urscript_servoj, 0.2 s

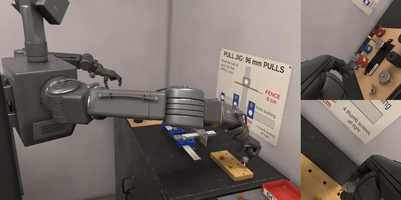R joints 101 56 -123 80 68 -41 58, 624 -407 65, 0 0 -100, 95 -31 0, 8, tips 13 24 104, 13 53 105, 5 38 53, -9 35 48, -18 34 44. L joints 99 90 -104 118 61 -37 18, 513 379 161, 32 12 -94, -90 36 -26, 53, tips 12 -6 104, 20 -72 105, 5 -72 106, -8 -34 56, -18 -33 50. Torso joints 768. Base. Camera -132 -866 561, 55 77 -33, 81 -58 2
servoj([1.7605, 0.9850, -2.1496, 1.3908, 1.1801, -0.7224, 1.0041]) # right
rq_move(228) # right
set_thumb([0.013, 0.024, 0.104]) # right
set_index([0.013, 0.053, 0.105]) # right
set_middle([0.005, 0.038, 0.053]) # right
set_ring([-0.009, 0.035, 0.048]) # right
set_little([-0.018, 0.034, 0.044]) # right
servoj([1.7344, 1.5634, -1.8098, 2.0584, 1.0679, -0.6497, 0.3133]) # left
rq_move(86) # left
set_thumb([0.012, -0.006, 0.104]) # left
set_index([0.020, -0.072, 0.105]) # left
set_middle([0.005, -0.072, 0.106]) # left
set_ring([-0.008, -0.034, 0.056]) # left
set_little([-0.018, -0.033, 0.050]) # left
set_torso([0.768])
set_base([0.000, 0.000, 0.0000])

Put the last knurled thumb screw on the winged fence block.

servoj([1.8149, 0.9290, -2.1257, 1.4777, 1.1500, -0.8392, 1.1123]) # right
rq_move(255) # right
set_thumb([0.014, 0.037, 0.100]) # right
set_index([0.015, 0.040, 0.101]) # right
set_ring([-0.009, 0.035, 0.047]) # right
set_little([-0.018, 0.035, 0.043]) # right
servoj([1.7339, 1.5626, -1.8101, 2.0566, 1.0695, -0.6489, 0.3119]) # left
